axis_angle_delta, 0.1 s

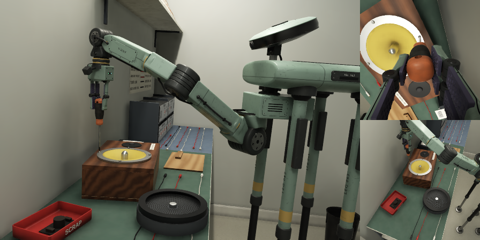R 792 -61 323, 0 0 -100, 84 -54 0, 31. Base. Camera 615 1114 462, -11 -98 -15, -99 10 7

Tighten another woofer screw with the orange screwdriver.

position: -0.1 0.1 -0.5; rotation: 0.00 0.01 1.00 11.4; gripper: 0.0
base: 0.0 0.0 0.0
